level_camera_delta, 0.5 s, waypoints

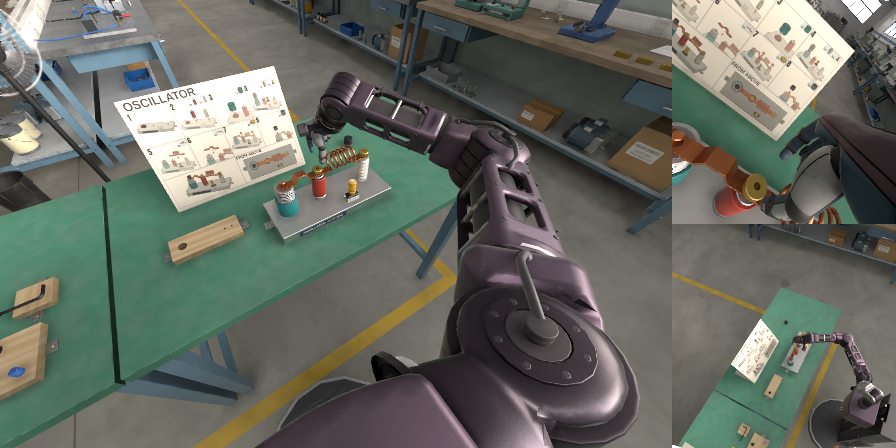R -50 388 525, -3 100 -1, -46 0 89, 25, tips 10 14 104, 13 66 105, 6 37 55, -9 36 48, -18 34 44. Base. Head -32 52. Camera 1405, 0 79 61, 100 0 0

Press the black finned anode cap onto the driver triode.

R511424549489535533505t502495500i499503499m499499507r500498507l500499505 B500500500
